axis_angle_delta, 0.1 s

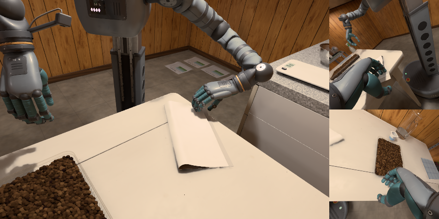R 414 -55 888, -22 0 -98, 91 37 -20, 36, tips 15 22 124, 21 73 125, 4 72 125, -12 73 122, -28 75 109. L 151 344 768, -5 -30 -95, -21 93 -29, 44, tips 15 -18 124, 21 -76 125, 4 -77 125, -13 -76 122, -27 -79 109. Camera 771 253 1192, -80 -6 -60, -12 99 6

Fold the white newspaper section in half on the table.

right position: 0.0 0.0 0.0; gripper: 3.5; thumb: 0.0 0.0 0.0; index: 0.0 0.0 0.1; middle: 0.0 0.0 0.0; ring: 0.0 0.0 0.0; little: 0.0 0.1 0.0
left position: 0.0 0.0 -0.3; rotation: 0.78 0.62 0.10 0.7; gripper: 4.3; thumb: 0.0 -0.2 0.0; index: 0.0 0.2 0.0; middle: 0.0 0.2 0.1; ring: 0.0 0.3 0.0; little: 0.0 0.2 0.0
